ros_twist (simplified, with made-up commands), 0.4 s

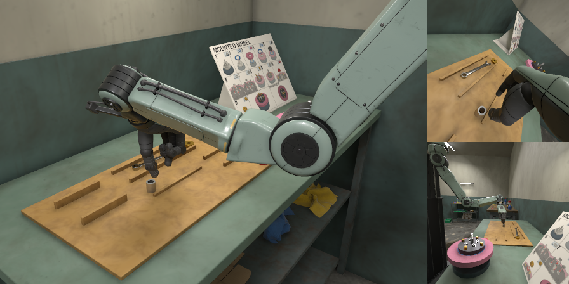R 614 207 75, 2 -3 -100, 47 -88 3, 21, tips 19 29 148, 20 85 151, 8 52 90, -14 48 80. Base. Camera -116 556 493, 75 -52 -41, -57 -83 0

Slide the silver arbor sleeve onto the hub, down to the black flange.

twist: {linear: {x: -0.005, y: 0.049, z: -0.026}, angular: {x: 0.01, y: 0.01, z: 0.02}}
gripper: {position: 0.021}
thumb: {thumb_x: 0.000, thumb_y: 0.000, thumb_z: 0.000}
index: {index_x: 0.000, index_y: 0.000, index_z: 0.000}
middle: {middle_x: 0.000, middle_y: 0.000, middle_z: 0.000}
ring: {ring_x: 0.000, ring_y: 0.000, ring_z: 0.000}
cmd_vel: {linear: {x: 0.000, y: 0.000}, angular: {z: 0.000}}
